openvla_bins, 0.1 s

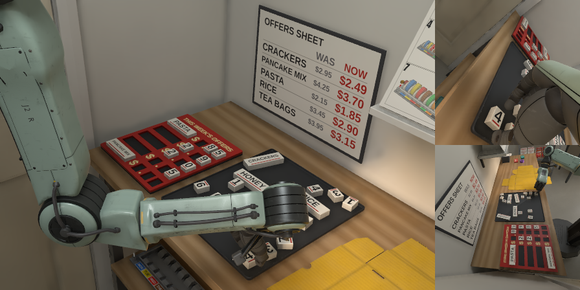R 68 217 1015, 19 72 66, -56 -47 68, 24, tips 19 26 148, 20 86 150, 8 52 89, -13 48 79. Camera 775, 2 -85 -53

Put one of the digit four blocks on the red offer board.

127 129 131 128 128 128 52 128 128 128 128 128 128 128 128 128 128 128 128
